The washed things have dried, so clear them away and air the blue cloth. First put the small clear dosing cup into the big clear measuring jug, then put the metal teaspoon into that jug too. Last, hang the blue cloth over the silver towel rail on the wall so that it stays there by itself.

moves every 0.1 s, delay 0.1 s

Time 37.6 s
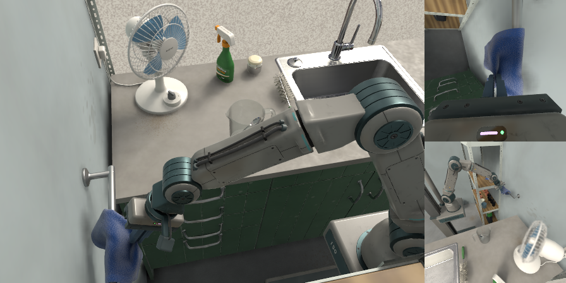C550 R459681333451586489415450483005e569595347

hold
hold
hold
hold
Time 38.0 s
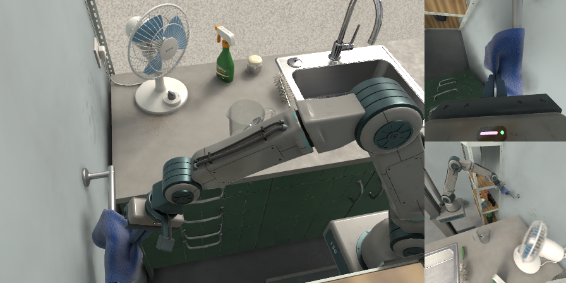C550 R459681333451586489415450483005e569595347

hold
hold
hold
hold
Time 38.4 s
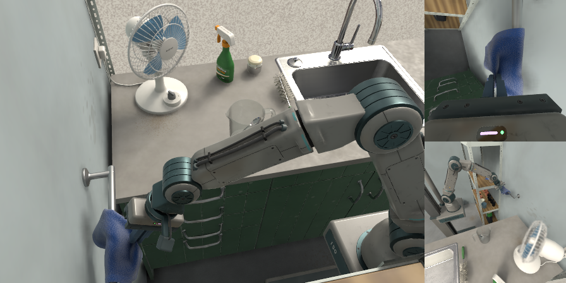C550 R459681333451586489415450483005e569595347

hold
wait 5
R500500500501500500517
hold
hold
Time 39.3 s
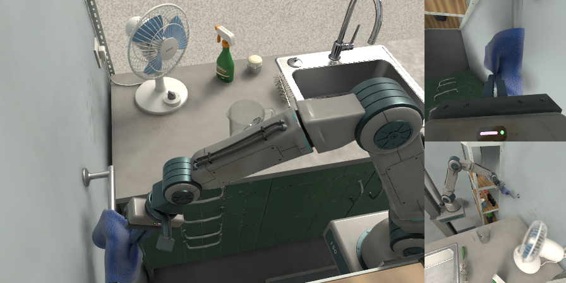C550 R459681333451587490415450483019e569595347

hold
R501498500500500499500
R507492501500500498500
R514483503501500495538
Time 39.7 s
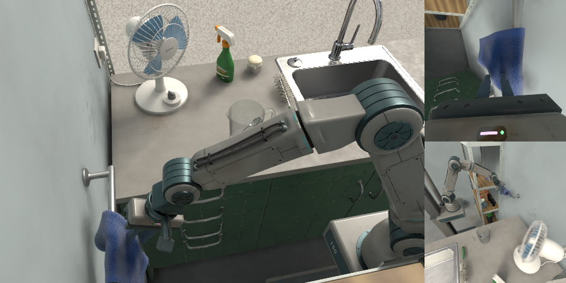C550 R459681333451587490415450483022e569595347

R525472506502500491500
R533464507502500488500
R539462508503500485500
R539464508503500484500
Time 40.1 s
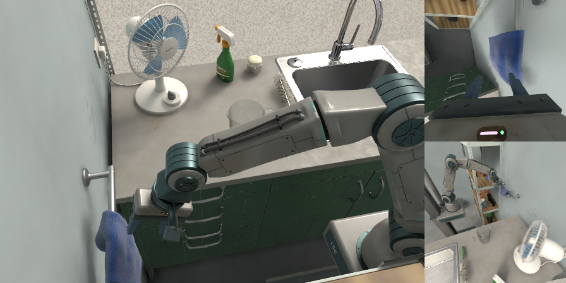C550 R466673334459591492411458482060e575591346

R531472506503500486500
R521481505502500490500
R510491503
R503497501500500498500
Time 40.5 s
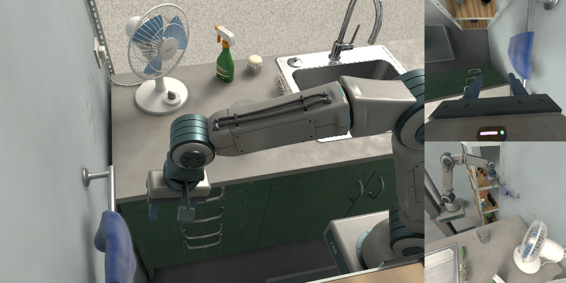C550 R481659337478597495405477481060e581589344

hold
R500500500
hold
hold
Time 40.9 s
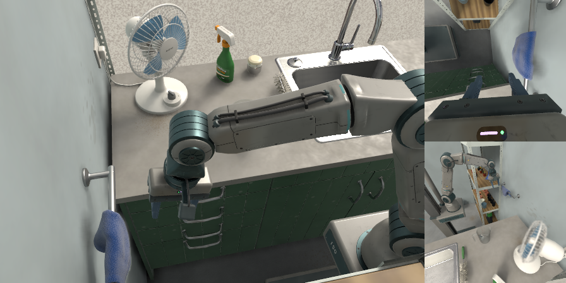C550 R481658337480598495404479481060e581589344

hold
hold
hold
hold
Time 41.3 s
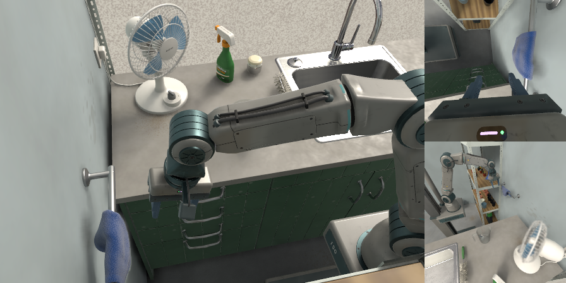C550 R481658337480598495404479481060e581589344

hold
hold
hold
hold
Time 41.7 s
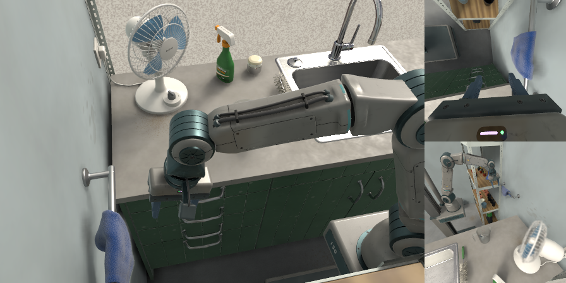C550 R481658337480598495404479481060e581589344

hold
hold
hold
hold
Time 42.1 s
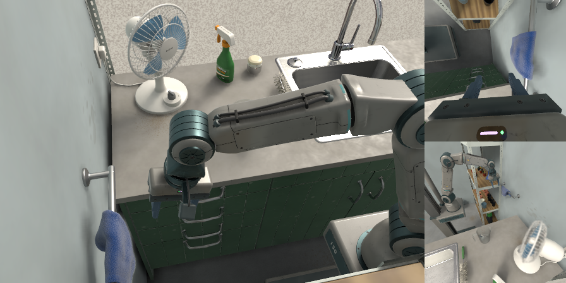C550 R481658337480598495404479481060e581589344

hold
hold
hold
hold
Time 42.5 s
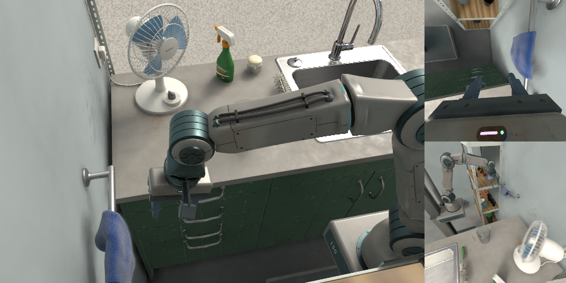C550 R481658337480598495404479481060e581589344

hold
hold
hold
hold
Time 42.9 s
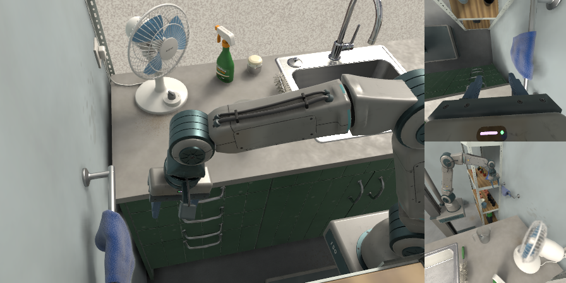C550 R481658337480598495404479481060e581589344

done
